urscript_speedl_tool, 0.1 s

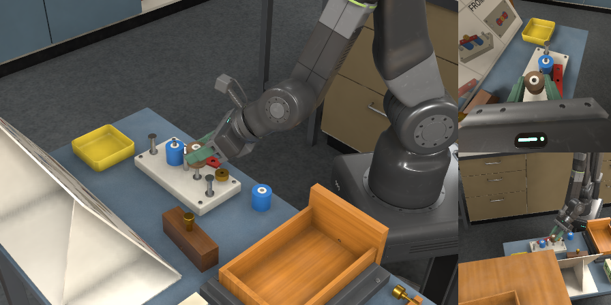R -53 700 891, -70 66 27, 36 0 93, 37. Camera 1641, 1 62 78, 100 -1 0

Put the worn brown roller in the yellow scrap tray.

speedl(in_tool([0.179, 0.019, 0.019, -0.17, -0.01, 0.12]), a=5)
rq_move(190)
